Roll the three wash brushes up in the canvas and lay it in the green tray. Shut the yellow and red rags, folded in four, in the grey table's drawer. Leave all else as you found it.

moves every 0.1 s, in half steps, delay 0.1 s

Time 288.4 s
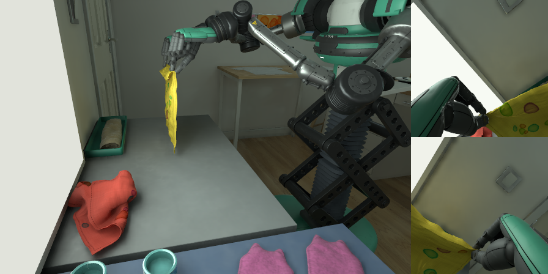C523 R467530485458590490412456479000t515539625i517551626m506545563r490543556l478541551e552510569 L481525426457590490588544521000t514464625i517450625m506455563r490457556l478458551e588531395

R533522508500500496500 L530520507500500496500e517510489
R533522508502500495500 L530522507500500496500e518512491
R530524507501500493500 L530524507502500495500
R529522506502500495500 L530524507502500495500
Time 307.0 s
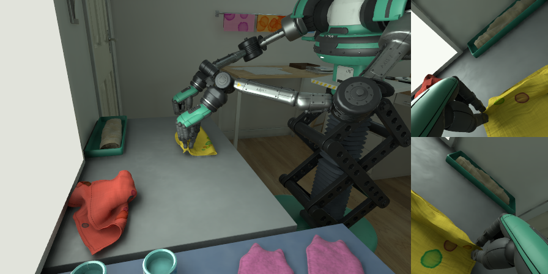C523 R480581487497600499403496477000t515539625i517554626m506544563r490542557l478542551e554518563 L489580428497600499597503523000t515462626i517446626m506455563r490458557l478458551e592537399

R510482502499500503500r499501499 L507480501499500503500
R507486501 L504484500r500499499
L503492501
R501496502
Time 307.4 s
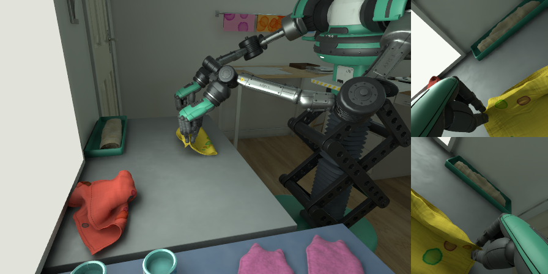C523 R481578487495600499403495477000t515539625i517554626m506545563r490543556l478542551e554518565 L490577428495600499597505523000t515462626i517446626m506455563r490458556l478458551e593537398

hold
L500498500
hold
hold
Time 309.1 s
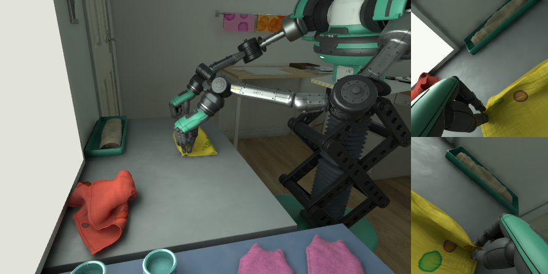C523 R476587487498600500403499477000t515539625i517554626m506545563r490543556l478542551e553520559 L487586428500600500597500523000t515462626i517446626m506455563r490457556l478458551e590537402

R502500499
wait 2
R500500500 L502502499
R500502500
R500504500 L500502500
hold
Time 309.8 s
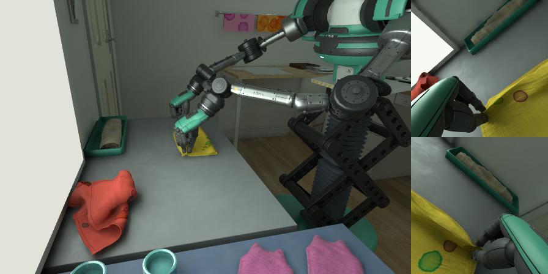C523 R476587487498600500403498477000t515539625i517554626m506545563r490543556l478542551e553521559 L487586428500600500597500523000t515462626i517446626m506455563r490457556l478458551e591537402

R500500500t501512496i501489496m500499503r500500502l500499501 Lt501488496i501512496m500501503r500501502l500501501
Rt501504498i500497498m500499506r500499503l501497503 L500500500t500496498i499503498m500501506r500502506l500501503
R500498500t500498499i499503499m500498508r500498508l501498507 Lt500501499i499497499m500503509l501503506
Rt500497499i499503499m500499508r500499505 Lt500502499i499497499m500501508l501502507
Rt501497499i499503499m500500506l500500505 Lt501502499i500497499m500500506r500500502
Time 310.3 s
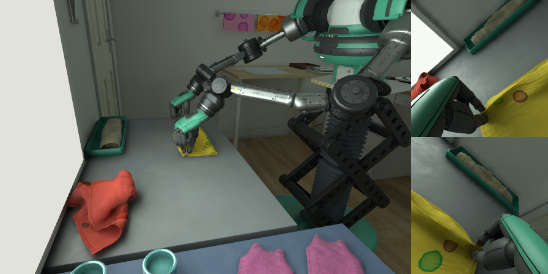C523 R476587487499600500403499477000t514538625i516556626m506543569r490541561l479539556e553521559 L487587428500600500597500523000t515463625i516444626m506457570r490459561l478461555e591537402

Rm500500502r500500502l500500502 Lm500499502r500500502
R500500500i500501500m500501502 Li500499500m500499501r500500502
R500502500t500497500i500503500r500500502l501500501 Lt500502500i500498500r500500502l500500501
R504504500r500500502 L503500501r500500502
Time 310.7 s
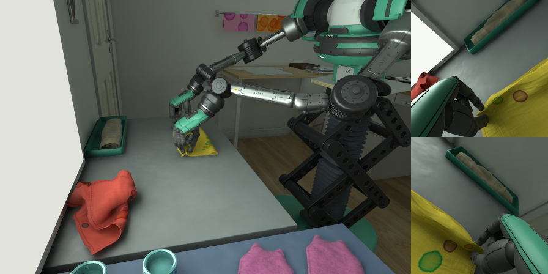C523 R476587487498600500403499477000t515535624i516558625m507543574r490541564l478539559e553521559 L487587428500600500597500523000t515464624i516442625m506457574r490459564l479461559e591537402

R507504501t500496500i499504500 L505502502t500504500i499496500r500500502
R508504503t500496501i499504501r500499501 L508502503
R509504505t500495501i499504501 L508504503t500503500i499496500
R511504504t500492501i500506500 L507504501t500504500i500496500
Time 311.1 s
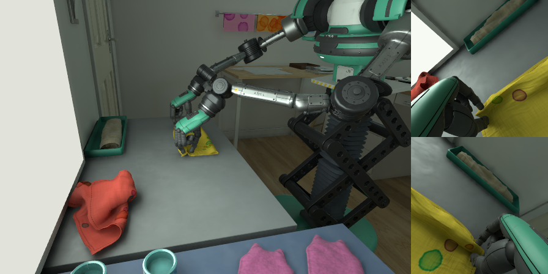C523 R477587487498600500403498477006t515532624i515562625m507544575r490540566l479539560e553521560 L488587428500600500597500523005t515468624i515439625m506456574r490459566l478461560e592538401

R510504502t500494501i500504500 L507504501
R510504502t500489500i500508499 L507504501t500507501i500494501
R510506502t500492500i499504500 L507504501t500507501
R508504503t501486500i500506500 L509504500t500510500i499492500
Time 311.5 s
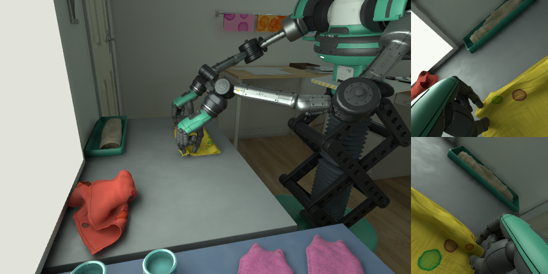C523 R479587487498600500403498476015t515526624i515569625m507544575r490540566l479539560e554521561 L489587428500600500597500523010t515470624i516434625m506456574r490459566l478461560e593538401

R509504505i500502500 L509504500t500508501i499495500
R509504505t500486500i500506500 L507504501t500511500i499492499
R510504502t500491500i500503500 L508504503
R510504502t500489499i500507500 L508504503t501511500i500495500
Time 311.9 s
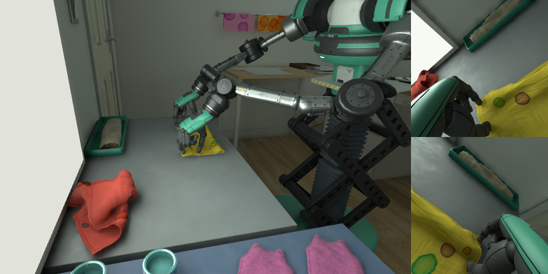C523 R481587488498600500403498477029t515515624i515574625m507544575r490540566l479539560e555521562 L491587429500600500597500523023t514479624i515426625m506456574r490459566l478461560e594539400

R508504503t500492500 L507504501t501509500i500499500
R505504502 L504504500
Rt500498500i500501500
Rt500500501 Lt501502500i500501500
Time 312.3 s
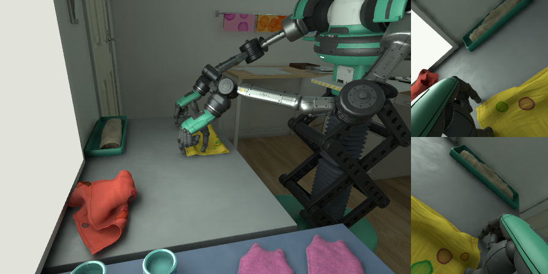C523 R482588488499600500403499477040t515507624i515579625m507544575r490540566l479539560e555521563 L492587429500600500597500523032t515487624i515424625m506456574r490459566l478461560e594539400

Rt500502500 Lt501500500
R500502500t500503501 L500502500
R500494500t500505500 L500492500t501494500i501505500m500500499r500500499l501500499
R500482500t500503500i500497500 L500480500500500500500t500495501i500501501m500500501r500501500l501500500
R500464496500496500500t500505500i500495500 L499462494500502500500t500495500i500501500m500500501
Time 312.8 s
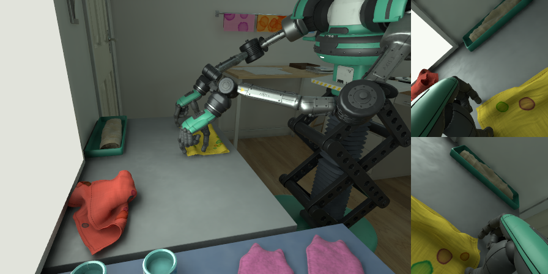C523 R482586488499600500403499477036t515511624i515579625m507544575r490540566l479539560e555521563 L492586429500600500597500523027t516483624i515427625m506456574r490460565l479461559e594539400

R500452491500490500500t500505500 L497452486500504500500t500497500i500503500m499500500
R497454481500480500500t500505500 L495454471500508500500t500499500i500500499m500500499
R496466473500472500500t500504500 L494464461500512500500i500499500m500500499r500499500
R496474469500468500500t500504500 L491468455500514500500m500500501
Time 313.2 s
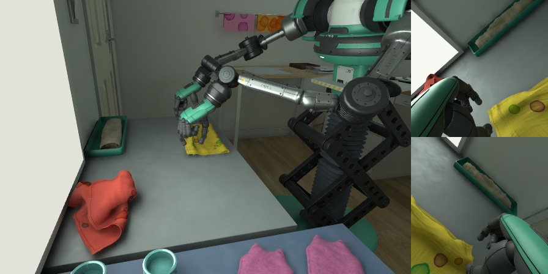C523 R482578485499600500407499464029t515516624i515575625m507544575r490540566l479539560e553517564 L491577424500600500598500518024t516481624i515427625m506456574r490460566l479461559e594537395

R496474469500466500500t500502500i500497500m500500499 L491468455500514500500m500500501
R497474470499466498500t500506499i500492499m500500497r500501498l500500498 L493468454500514500500
R497474470499466498500t500501500i499500500m500499500r500501500l500499500 L493470454500514500500
R497474470500466500500t500501500i500503500l500500501 L493470454500514500500
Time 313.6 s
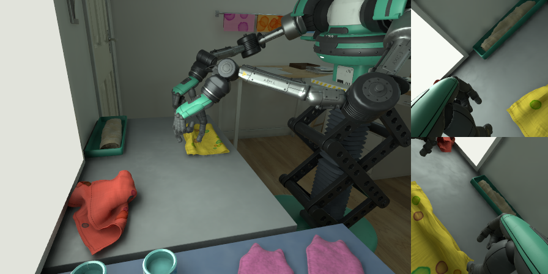C523 R481572478499600500418499443022t515520624i515570625m507544573r490541565l479539559e551515562 L490570414500600500600500507025t516481624i515426625m506457574r490460566l479461560e594533389

R496474469500466500500r500500501l500500501 L492470453500514500500
R496474469500468500500e481482480 L491470455500514500500
R497474470499468498500 L492470453500514500500
R497472470499466498500 L493470454502514499500
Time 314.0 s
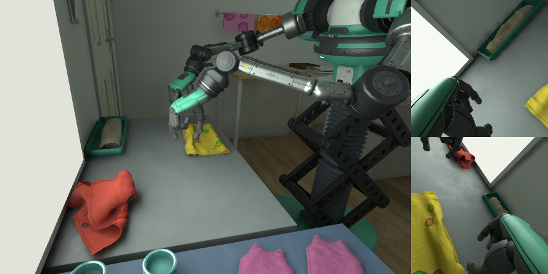C523 R480567472499600500434499425024t515519624i515575625m507543574r490541566l478539560e547511558 L488564405500600500600500497025t516481624i515426625m506457574r490460566l479461560e593529385

R497472470500466500500 L493468454500514500500
R496474469500466500500 L491468455500514500500
R495474471500468500500 L493470454500514500500
R496474469500468500500 L493470454500514500500
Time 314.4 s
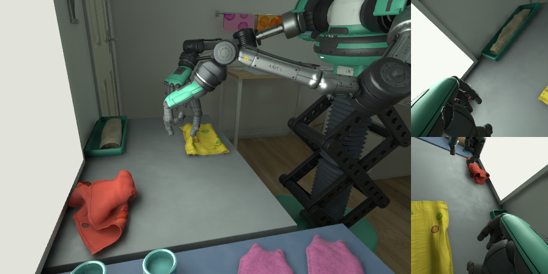C523 R479561465500600500457500410024t515519624i515575625m507543574r490541566l478539560e544510551 L486557394500600500599500485025t516481624i515426625m506457574r490460566l479461560e592524381

R497474470500466500500 L493470454500514500500
R497476470500468500500 L492470457500514500500
R496476473500470500500 L493472459500512500500
R497482479500478500500 L496478469500510500500
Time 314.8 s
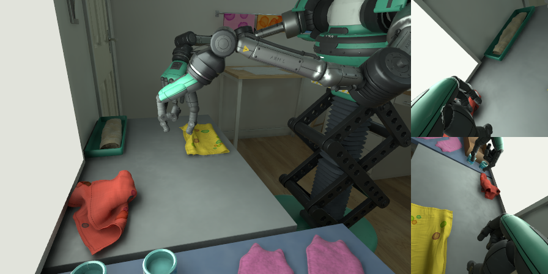C523 R478556459500600500476500403024t515519624i515575625m507543574r490541566l478539560e541508542 L485552386500600500597500477025t516481624i515426625m506457574r490460566l479461560e590519379

R498488487500486500500 L497486479500506500500
R499492494500492500500
L499496498
R501500502
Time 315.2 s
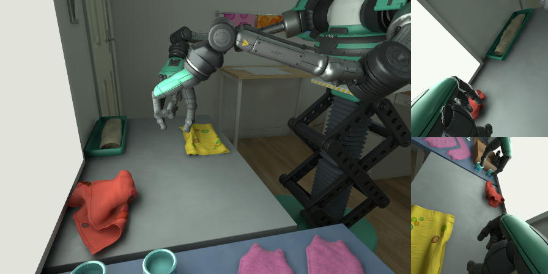C523 R478555457500600500483500401024t515519624i515575625m507543574r490541566l478539560e540507539 L484550383500600500597500474025t516481624i515426625m506457574r490460566l479461560e589518379

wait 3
B501501500
B506505500
B512511500
B519517500
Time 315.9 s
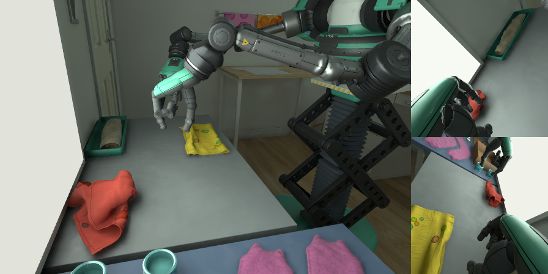C523 R477554457499600500483499401024t515519624i515575625m507543574r490541566l478539560e539507537 L483549382500600499597500474025t516481624i515426625m506457574r490460566l479461560e587518377

B524521500
B529525500
B533528500
B535531500
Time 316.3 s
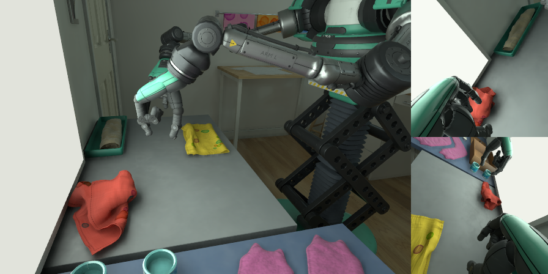C523 R469555445500600500483500401024t515519624i515575625m507543574r490541566l478539560e530507524 L475550370500600500597500474025t516481624i515426625m506457574r490460566l479461560e578518364

B536531500
B535531500
B534529501
B531527500
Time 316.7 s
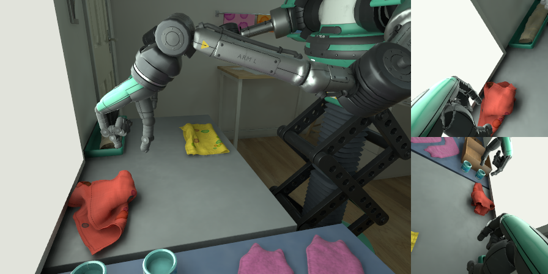C523 R457555428500600500483500401024t515519624i515575625m507543574r490541566l478539560e518507508 L463550354500600500597500474025t516481624i515426625m506457574r490460566l479461560e567518348

B527524500
B521520500
B516514501
B510508500
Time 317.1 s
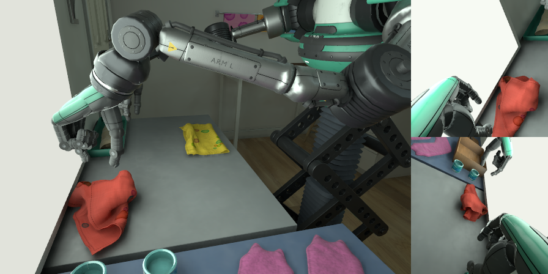C523 R448555415500600500483500401024t515519624i515575625m507543574r490541566l478539560e511507497 L455550341500600500597500475025t516481624i515426625m506457574r490460566l479461560e559518337

hold
L503496505
hold
hold
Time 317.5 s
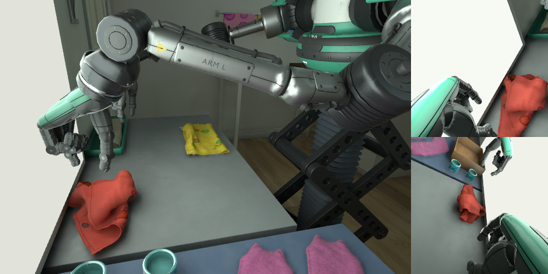C523 R448555415500600500483500401024t515519624i515575625m507543574r490541566l478539560e510507497 L454550341500600500597500474025t516481624i515426625m506457574r490460566l479461560e559518337

hold
hold
hold
hold
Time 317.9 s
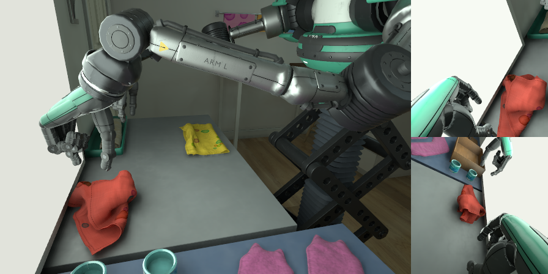C523 R448555415500600500483500401024t515519624i515575625m507543574r490541566l478539560e510507497 L454550340500600500597500475025t516481624i515426625m506457574r490460566l479461560e559518336

hold
hold
L499506498498504501500t500499500i500501500
L499512498496508502500t500496500i500503500m500500499
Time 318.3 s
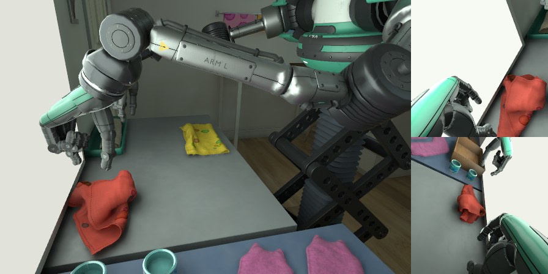C523 R448555415500600500483500401024t515519624i515575625m507543574r490541566l478539560e510507497 L454550340500600500597500474025t516481624i515426625m506457574r490460566l479461560e559518336

L499522498493514504500t500492499i501508499m500500497r500500498l500499498
L498530496492520506500t500498500i500502500m500500499r500501500l500499500
L498536496490524507500t499502500i499498500m500500501r500500501
L497540495490524507500l500500501
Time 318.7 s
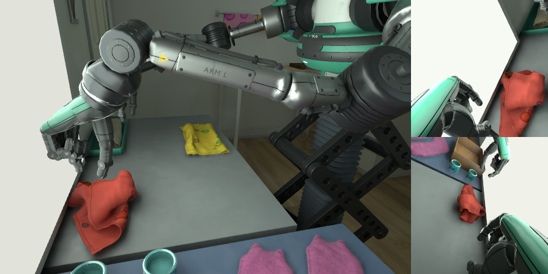C523 R448555415500600500483500401024t515519624i515575625m507543574r490541566l478539560e510507497 L454555339497600495593501463018t516476624i516430625m506457573r490460565l479460559e559519337

L497540495488526508500
L497540495490526507500t500501500i500499500
L497538495489526505500
L497538495488524508500
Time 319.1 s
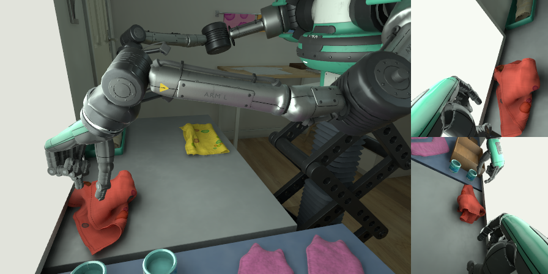C523 R448555415500600500483500401024t515519624i515575625m507543574r490541566l478539560e510507497 L453564338490599488584502446023t515480624i515427625m506457574r490460566l479460559e558520339

L497538495488524508500
L497540495490524507500
L498542496491522504500
L498544496491518504500
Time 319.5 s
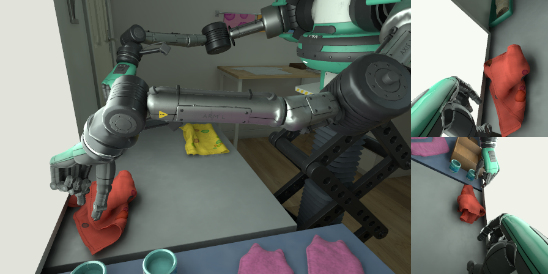C523 R448555415500600500483500401024t515519624i515575625m507543574r490541566l478539560e510507497 L452572337483597483574501432023t515479624i515426625m506457574r490460566l479460559e557521341

L499546498
L500546500
L502536499
L500524500
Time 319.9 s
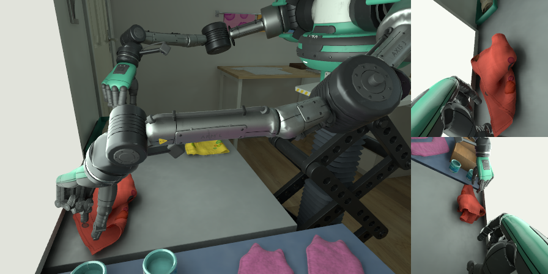C523 R448555415500600500483500401024t515519624i515575625m507543574r490541566l478539560e510507497 L451582336481596481569500428023t515479624i515426625m506457574r490460566l479460559e555522344

hold
L500502500
hold
hold
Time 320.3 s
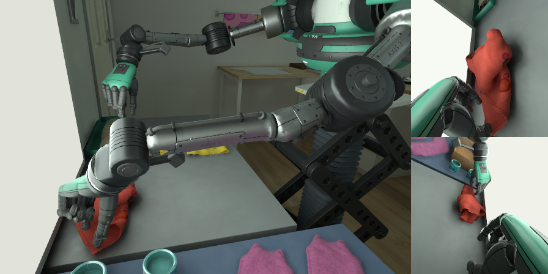C523 R448555415500600500483500401024t515519624i515575625m507543574r490541566l478539560e510507497 L451584336480596481570500428023t515479624i515426625m506457574r490460566l479460559e555522345

L501502502
L501506502
L500510500
L498512501
L498510501
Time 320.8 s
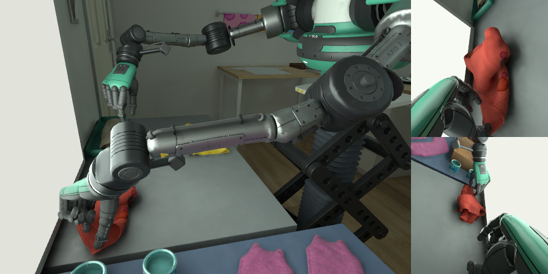C523 R448555415500600500483500401024t515519624i515575625m507543574r490541566l478539560e510507497 L451586336481596481570500428023t515479624i515426625m506457574r490460566l479460559e554522346

L500508500
hold
hold
hold
hold
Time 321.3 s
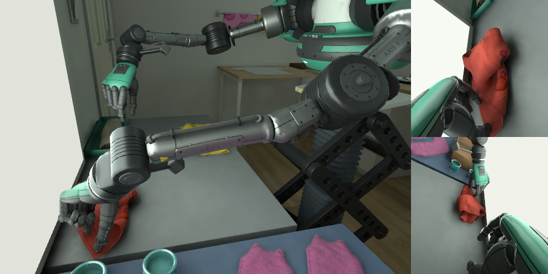C523 R448555415500600500483500401024t515519624i515575625m507543574r490541566l478539560e510507497 L451587336480596481570500428023t515479624i515426625m506457574r490460566l479460559e554522347

hold
hold
L500502500i500501500
hold
L500504500
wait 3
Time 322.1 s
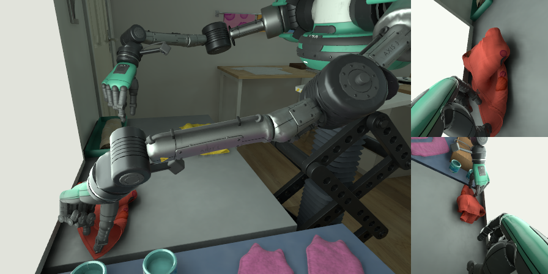C523 R448555415500600500483500401024t515519624i515575625m507543574r490541566l478539560e510507497 L451587336480596481570500428021t515478624i515428625m506457574r490460566l479460559e553522347

Lt500496500i500504500
hold
Lt500496500i500504500
Lt500496500i500505500
Lt500496500i500505500
Li500505500
Lt500496500i500506500
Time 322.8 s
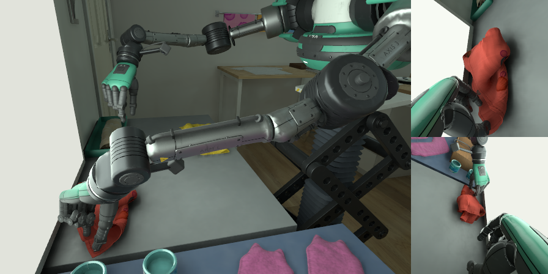C523 R448555415500600500483500401024t515519624i515575625m507543574r490541566l478539560e510507497 L451587336480596481570500428015t515474624i515431625m506457574r490460566l479460559e553522347

Lt500496500
Li501506500
L502504499t500496500i501507500
hold
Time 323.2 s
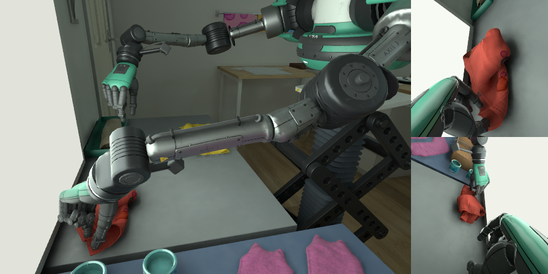C523 R448555415500600500483500401024t515519624i515575625m507543574r490541566l478539560e510507497 L451587336480596481570500428008t515470624i515436626m506457574r490460566l479460559e553522347

Lt500496500i501507499
Lt500496500i501508499
Lt500496500
Lt500496500i501505500
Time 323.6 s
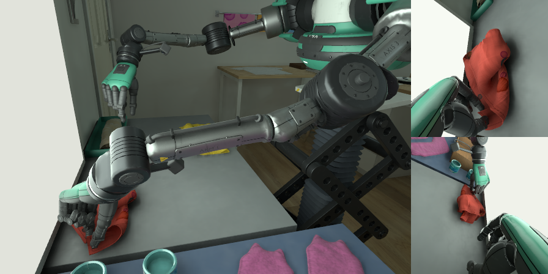C523 R448555415500600500483500401024t515519624i515575625m507543574r490541566l478539560e510507497 L451587336480596481570500428000t515465624i516443626m506457574r490460566l479460559e553522347

Lt500496500i501505500
Lt500496500i501505499
Lt500496500i501506499
Lt500494500i501507498
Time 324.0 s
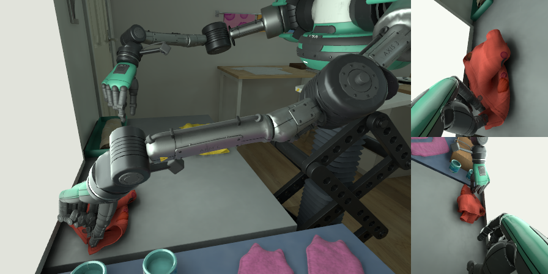C523 R448555415500600500483500401024t515519624i515575625m507543574r490541566l478539560e510507497 L451587336480596481570500428000t515462625i516447626m506457574r490460566l479460559e553522347

Lt500493500i501506499
L502504499500502500500t500494499i500504499
L502504499t500491497i501509497m500500499r500500499l500500499
L502504499500500500500t501487495i502514495m500500497r500500497l500500497
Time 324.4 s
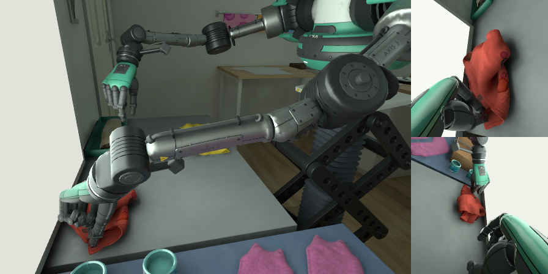C523 R448555415500600500483500401024t515519624i515575625m507543574r490541566l478539560e510507497 L451587336480596481569500428000t515461626i516447626m506457574r490460566l479460559e553522347

Lt502485494i503516494
Lm500500497r500500497l501500497
Lm500500497r500500497l501499498
Lm500500497r500500497l501499498
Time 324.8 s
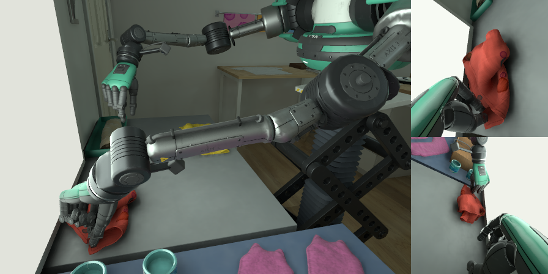C523 R448555415500600500483500401024t515519624i515575625m507543574r490541566l478539560e510507497 L451587336480596481569500428000t515461625i517448626m506456571r490460563l479460556e554522347

Lm500500497r500500497l500500498
Lm500500497r500500497l500500498
R501500502t500495500i500505500 L501500502m500500497l500500498
R503498505499502498500 L504492503m500500497r500499497l500499498
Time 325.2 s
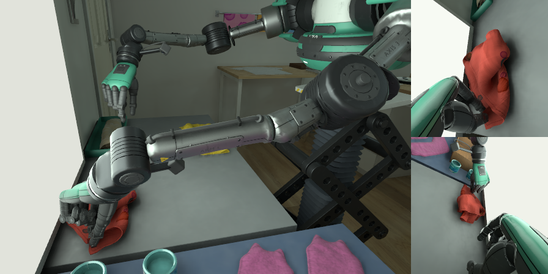C523 R448555415500600500483500401025t515519624i515576625m507543574r490541566l478539560e510507497 L451587336480596481569500428000t516461625i518448626m506456566r490460559l479460553e554522347

R505496511500506496500 L504478503501498497500m500500497l500499498
R506494517499512494500 L506460504503496496500t500488496i501511496m500499498
R510492520498514492500t500495500i500504500 L506448508504496498500t500491497i500508497r499498499
R511492523497514490500t500494500i500505500 L512444510504494498500m500499501r499499501l500500501
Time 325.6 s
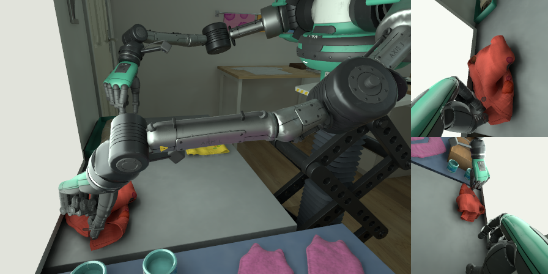C523 R449554418504600499476500403033t515514624i515580625m507543574r490541566l478539560e511507501 L452580337482597482571500429000t515462625i517448626m506456564r490459557l478459551e557523343

R513492522496514491500 L512444512506492499500m500500502
R515494522493514490500 L515446513508488503500r500500502l500501502
R517494521491514491500 L519448515509484505500m500501502
R519494520491514491500 L520448517510484506500t501490497
